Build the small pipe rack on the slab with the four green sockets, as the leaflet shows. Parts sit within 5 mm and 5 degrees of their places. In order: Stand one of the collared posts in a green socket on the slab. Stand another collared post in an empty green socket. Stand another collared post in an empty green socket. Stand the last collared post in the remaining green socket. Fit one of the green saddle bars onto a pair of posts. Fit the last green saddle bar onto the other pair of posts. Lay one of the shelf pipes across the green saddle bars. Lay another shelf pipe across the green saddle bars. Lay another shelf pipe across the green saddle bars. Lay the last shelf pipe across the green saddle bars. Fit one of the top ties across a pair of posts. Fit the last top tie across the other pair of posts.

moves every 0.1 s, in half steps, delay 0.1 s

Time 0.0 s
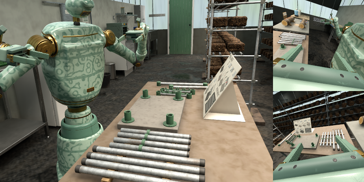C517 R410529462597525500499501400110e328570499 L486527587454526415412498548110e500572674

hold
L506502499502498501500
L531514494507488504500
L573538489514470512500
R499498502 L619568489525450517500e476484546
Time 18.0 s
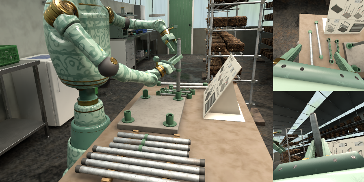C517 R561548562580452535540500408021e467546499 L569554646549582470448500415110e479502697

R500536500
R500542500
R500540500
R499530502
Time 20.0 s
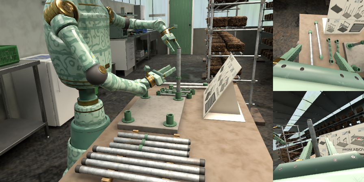C517 R547562547589466531535506406041e452552483 L569554646549582470448500415110e479502697

R478528418496512534500e449490429
R478528418498512535500e453486434
R477528417498512535500e454482440
R477528417498512535500e456478444
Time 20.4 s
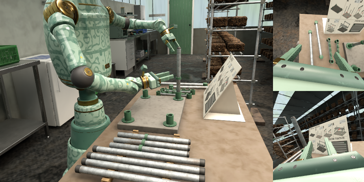C517 R543568529597491523524512404041e441550468 L569554646549582470448500415110e479502697

R477526417498514535497e462472445
R475528415498514535500
R474528417498512535500
R474528417498512535500
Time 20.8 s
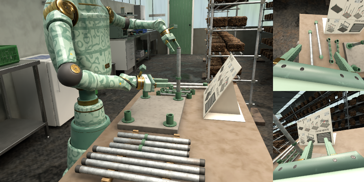C517 R537574511598516514512515402038e433543456 L569554646549582470448500415110e479502697

R474528417498512535497
R474530417497514537500
R472528416497514537500
R471528415497512537500
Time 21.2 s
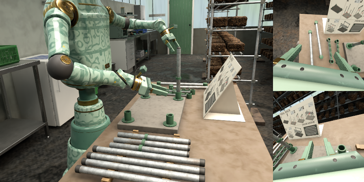C517 R532580494591541505499514401035e430533447 L569554646549582470448500415110e479502697

R471528415499512538500
R471528418499512538500
R470526417498514535500
R468526418498514535500
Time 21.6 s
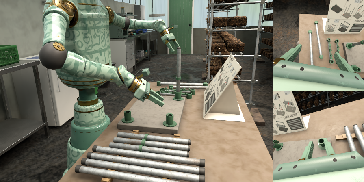C517 R526586476578563497487511402035e429522440 L569554646549582470448500415110e479502697

R467526417497512537497
R468526418499512538497
R468526418500512536500
R475530427498512532500
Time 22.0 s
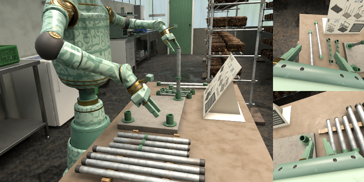C517 R519592458558581490476505403032e429513437 L569554646549582470448500415110e479502697

R486534439496510527500
R500534464499506516500
R508528484
R507516497
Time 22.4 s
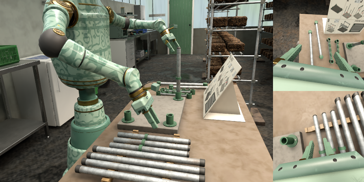C517 R518599450547587487471501404032e433514438 L569554646549582470448500415110e479502697

hold
hold
hold
R507514497
R515530496e525510510
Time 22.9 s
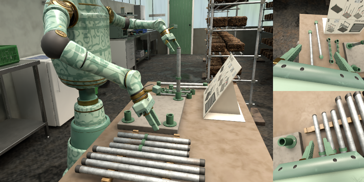C517 R519599450547587486471501404032e434515438 L569554646549582470448500415110e479502697

R522544496e535518516
R527548492e536526522
R524546492e530528523
R519538493e526524522
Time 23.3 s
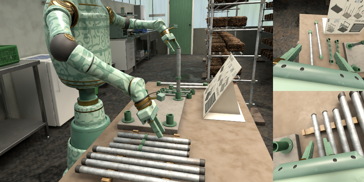C517 R524609448547587486471501404032e442519442 L569554646549582470448500415110e479502697

R515530496500500500500e521518519
R512522496e519514515
R507514497e509510508
hold
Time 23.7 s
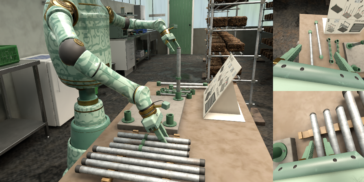C517 R527615447547587487471501404032e445523446 L569554646549582470448500415110e479502697

hold
R497498501500500500468
hold
hold
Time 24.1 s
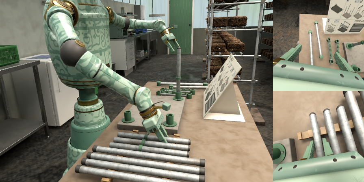C517 R527615447547587487471501404021e445523446 L569554646549582470448500415110e479502697

hold
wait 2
R500478500
R502454501
R503424507502498494500
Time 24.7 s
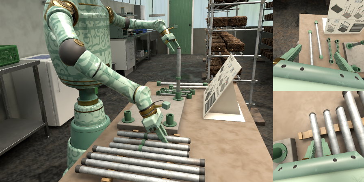C517 R527611447547587487471501404021e444520444 L569554646549582470448500415110e479502697

R502402516503494488500
R500390524505488479500
R502388533506486473500
R504384537509484470500
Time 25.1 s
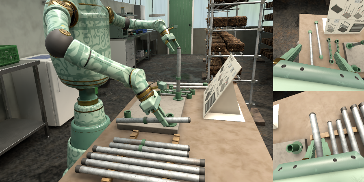C517 R528590452560580493479507403021e434512437 L569554646549582470448500415110e479502697

R504384541510482468500
R501392549508482467500
R498402559508482467500
R498416571509482465500
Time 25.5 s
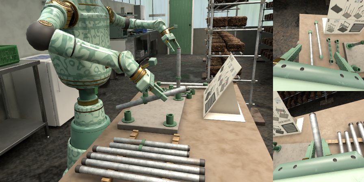C517 R528567462577563505494516401021e423506434 L569554646549582470448500415110e479502697

R497430580509482465500
R494444588508482467500
R493452596508482467500
R489462606509482465500
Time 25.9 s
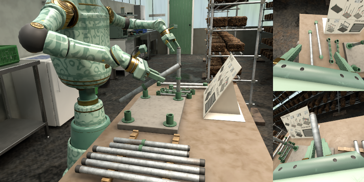C517 R527554481589542520511521403021e418510434 L569554646549582470448500415110e479502697

R488472610509482465500
R487480615508482467500
R487486615508484467500
R485490615508484467500
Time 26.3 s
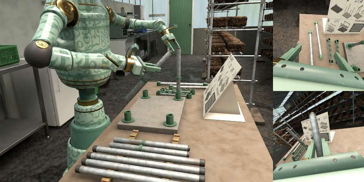C517 R524550505593517533529522407021e418527442 L569554646549582470448500415110e479502697

R482492616507484468500
R482492616507482468500
R483492614509482470500
R485492601506486473500e478584604
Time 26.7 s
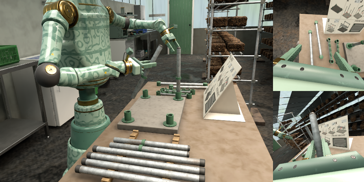C517 R521548529589494545545519413021e415548460 L569554646549582470448500415110e479502697

R488494586504488476500e496554577
R487494583506488477500e529524536
R484490595505486475500
R480484607506484470500
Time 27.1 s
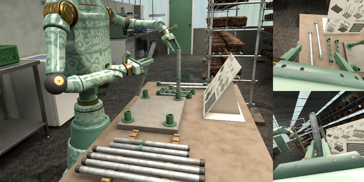C517 R518547548583476551555514418021e419556471 L569554646549582470448500415110e479502697

R479476614507482468500
R478470611507482468500
R481474599506484470500
R484486581504486476500
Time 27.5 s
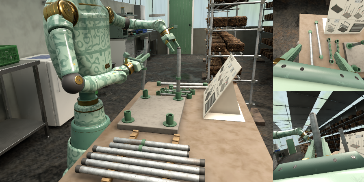C517 R514542572568456558566504425021e434559481 L569554646549582470448500415110e479502697

R491508545502492487500
R497522512
R498518499
hold
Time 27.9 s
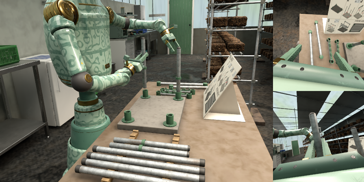C517 R513545577563451560569500428021e439559485 L569554646549582470448500415110e479502697

R500500500
hold
R500500500
R502508501
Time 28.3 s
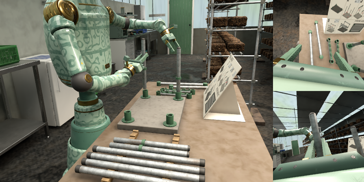C517 R513545577563451560569500428021e439559485 L569554646549582470448500415110e479502697

R504516505
R504522505
R501528503
R498536499
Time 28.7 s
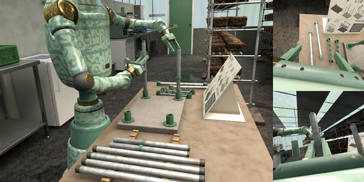C517 R513550578563451560569500428022e440559487 L569554646549582470448500415110e479502697

R498544499
R500538500499500502500
R500530500
R500516500
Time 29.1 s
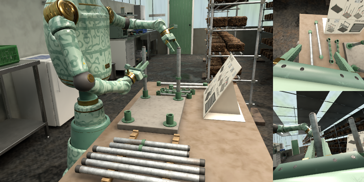C517 R513558578563452560569500428021e440560489 L569554646549582470448500415110e479502697

hold
hold
R500502500500500500523
hold
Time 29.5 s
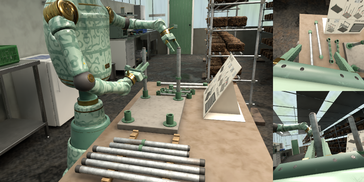C517 R514559578563452560569500428029e440560489 L569554646549582470448500415110e479502697

R498502499
hold
hold
R491498492
R479498478
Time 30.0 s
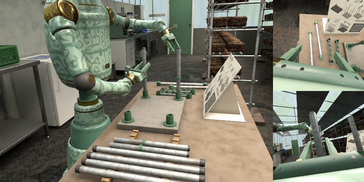C517 R513559578563452560569500428044e440560488 L569554646549582470448500415110e479502697

R464502456499502504500
R456506434499504509500
R468512418497508515500
R493518411493514524497
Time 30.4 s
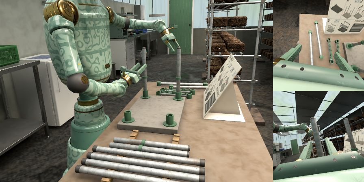C517 R506560567567456560567503426044e430558476 L569554646549582470448500415110e479502697

R509524409493516532500
R512526407493516532500
R511526409493518532500
R510526407493518532500
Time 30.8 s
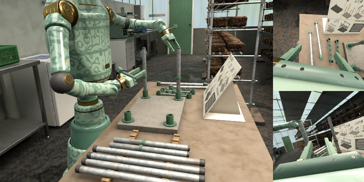C517 R507565548581475553557512419041e419552465 L569554646549582470448500415110e479502697

R510526407492518533500
R510526407492518533496
R510526407493518532500
R508528406491518530494
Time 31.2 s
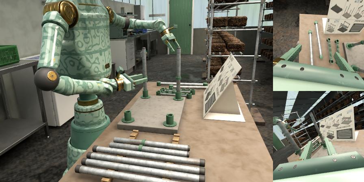C517 R509571528590499543542519411041e409546457 L569554646549582470448500415110e479502697

R508528406492518533500
R507526408492518533500
R505528407492518533500
R505530404492518533497
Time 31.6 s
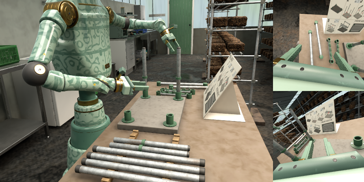C517 R511576508593522531526522406035e406537449 L569554646549582470448500415110e479502697

R505528404492518533500
R504526406492516533500
R504526406492516533500
R502528405492518533500
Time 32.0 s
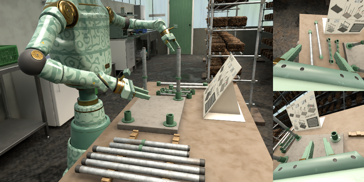C517 R512582488587545518509521403032e411524440 L569554646549582470448500415110e479502697

R501528406492518533500
R501526406492518533500
R501524406492518536500
R499524405492518536497
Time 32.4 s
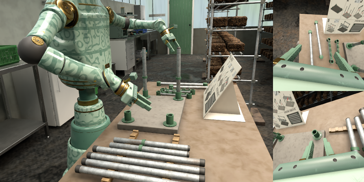C517 R513587468576565504492515401032e416515436 L569554646549582470448500415110e479502697

R498524407492518533500
R498524407492518533500
R501526416493516532500
R506532427494514527500
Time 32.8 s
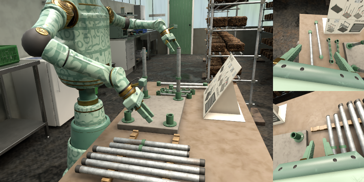C517 R513592448557581491477506403029e423511435 L569554646549582470448500415110e479502697

R510534449498510518500
R512530475499504509500
R509520494
R504508501
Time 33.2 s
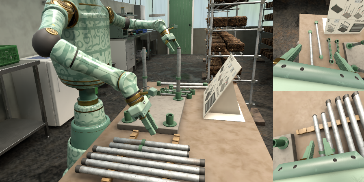C517 R515599439547587487472501404029e429513436 L569554646549582470448500415110e479502697

hold
hold
R508514498
R515528496
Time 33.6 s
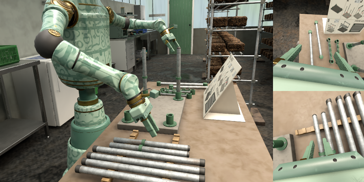C517 R516600439547587487472501404029e430514437 L569554646549582470448500415110e479502697

R522540493498500499500
R524546492
R524544492
R521538495
